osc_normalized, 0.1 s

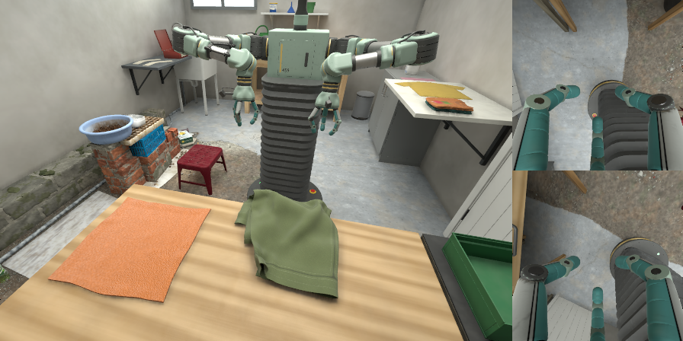R 395 -177 955, 18 0 -98, -98 10 -18, 60, tips 0 -38 146, 33 19 147, -33 19 146. L 397 163 955, 18 0 -98, 48 -87 9, 60, tips 0 38 146, 33 -19 147, -33 -19 146. Base. Camera 1319 113 1358, -80 -20 -57, -25 97 1

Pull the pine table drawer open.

[0.009, 0.004, -0.003, 0.001, 0.005, 0.000, 0.16, 0.000, 0.000, 0.000, 0.000, 0.000, 0.000, 0.000, 0.000, 0.000, 0.009, 0.004, -0.004, 0.001, 0.005, 0.000, 0.16, 0.000, 0.000, 0.000, 0.000, 0.000, 0.000, 0.000, 0.000, 0.000, 0.003, 0.001, 0.000]
